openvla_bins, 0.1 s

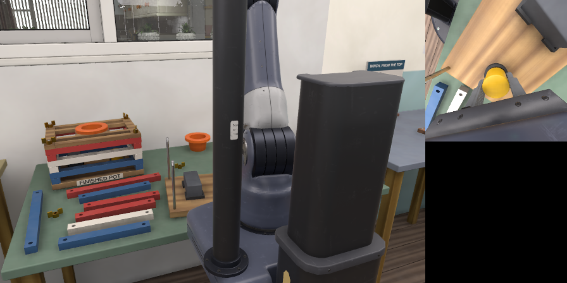R 85 112 1094, 0 94 34, -93 -12 34, 48. Base. Camera 549, 0 -94 -34

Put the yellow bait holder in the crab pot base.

128 130 129 128 128 128 103 128 128 128
